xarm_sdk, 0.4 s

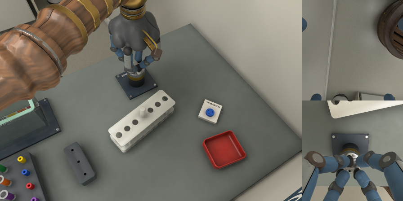R 627 -142 133, 0 0 -100, -98 19 0, 22, tips 0 -21 179, 21 0 179, 0 21 179, -21 0 179. L 467 357 110, 0 0 -100, 0 -100 0, 195, tips 0 110 179, 110 0 179, 0 -110 179, -110 0 179. Base. Camera 688 -595 688, -1 50 -86, 100 6 2
right.set_servo_cartesian([627.4, -142.4, 133.4, -179.7, -0.2, -100.7])
right.set_gripper_position(96)
right.move_thumb(0.0, -21.1, 178.6)
right.move_index(21.4, -0.2, 178.6)
right.move_middle(-0.3, 20.7, 178.5)
right.move_ring(-21.1, -0.3, 178.8)
left.set_servo_cartesian([467.5, 356.7, 109.6, 179.7, 0.0, 0.0])
left.set_gripper_position(850)
left.move_thumb(0.0, 109.8, 178.8)
left.move_index(109.8, 0.0, 178.8)
left.move_middle(0.0, -109.8, 178.8)
left.move_ring(-109.8, 0.0, 178.8)
base.move(0.0, 0.0, 0.0)

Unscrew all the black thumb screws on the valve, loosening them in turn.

right.set_servo_cartesian([626.1, -142.7, 133.5, -179.6, -0.2, -144.8])
right.set_gripper_position(97)
right.move_thumb(0.0, -20.8, 179.2)
right.move_index(21.7, -0.3, 178.4)
right.move_middle(-0.3, 21.1, 178.7)
right.move_ring(-20.6, -0.3, 178.9)
left.set_servo_cartesian([467.5, 356.7, 109.4, 179.8, -0.1, 0.0])
base.move(-0.1, 0.0, 0.0)
